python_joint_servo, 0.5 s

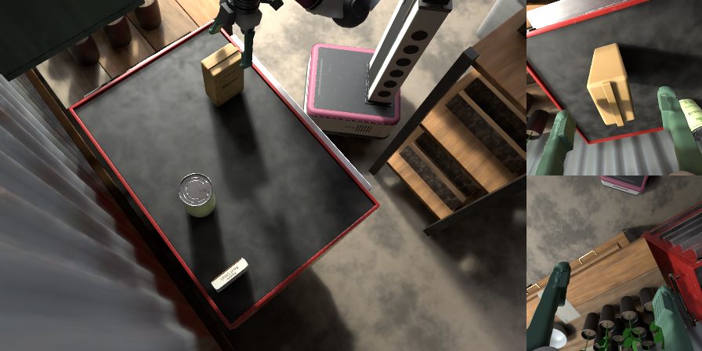R joints 96 1 26 -160 115 -154, 541 29 272, 0 0 -100, 0 100 0, 100. L joints 35 58 89 46 -113 49, 479 522 185, 19 19 -96, -71 70 0, 100. Torso joints 878. Camera 372 1112 1030, 0 -33 -95, -99 -11 4
right.servo_j([1.674, 0.014, 0.452, -2.790, 2.011, -2.688])
right.gripper.move(0.100)
left.servo_j([0.615, 1.009, 1.547, 0.810, -1.970, 0.857])
left.gripper.move(0.100)
torso.move(0.878)

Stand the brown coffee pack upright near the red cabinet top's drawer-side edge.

right.servo_j([1.669, 0.015, 0.464, -2.791, 2.018, -2.686])
left.servo_j([0.652, 0.947, 1.390, 0.775, -1.958, 0.766])
